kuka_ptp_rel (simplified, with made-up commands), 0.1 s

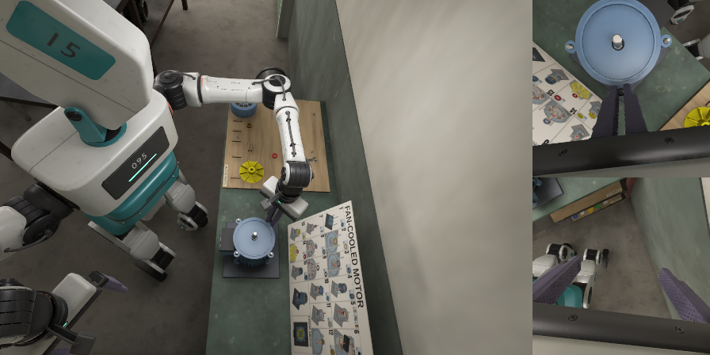R joints -4 122 35 116 -47 99 -139, 308 -315 357, 0 0 -100, 0 -100 0, 128. L joints 94 35 -87 89 101 -90 -44, 490 125 178, -5 -16 -99, -99 16 2, 9. Torso joints 375. Base. Camera 556 -174 1019, -17 44 -88, 85 51 9

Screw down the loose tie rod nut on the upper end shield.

R: PTP_REL {A1 0.05, A2 -0.05, A3 -0.01, A4 0.04, A5 -0.01, A6 0.02, A7 0.01}
L: PTP_REL {A1 -0.78, A2 -0.14, A3 1.11, A4 -0.06, A5 -0.57, A6 -0.74, A7 -12.36}
L: GRIP(7.4)
